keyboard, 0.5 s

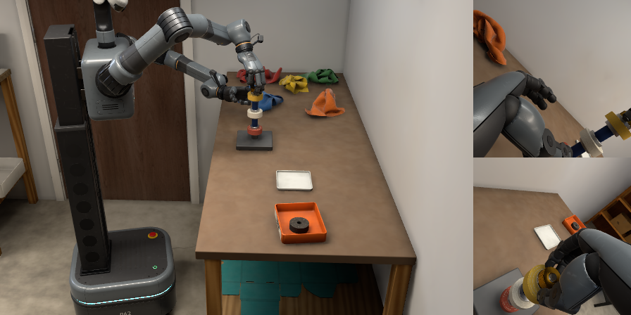R 68 703 1812, 0 100 0, 43 1 -90, 31, tips 18 23 124, 26 71 125, 6 70 124, -13 42 56. L 34 808 1960, 25 0 -97, -97 0 -25, 68, tips 16 -4 123, 27 -89 125, 6 -89 124, -13 -41 66. Camera 934, 0 48 88, 100 0 0

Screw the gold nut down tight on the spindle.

R> a1 s1 q54 z10 thumb -1 -3 0 index 0 3 0 middle 0 3 0 ring 0 -1 9 L> x1
